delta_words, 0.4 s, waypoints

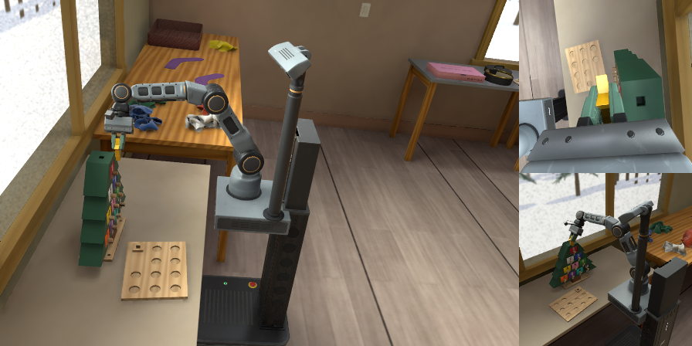R -402 811 1437, 6 82 -57, -100 0 -10, 14. Base. Camera 1261, 7 51 86, 99 -13 0

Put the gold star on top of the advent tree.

R left 62 up 9 away 18 cw 2 close 14 B500500500
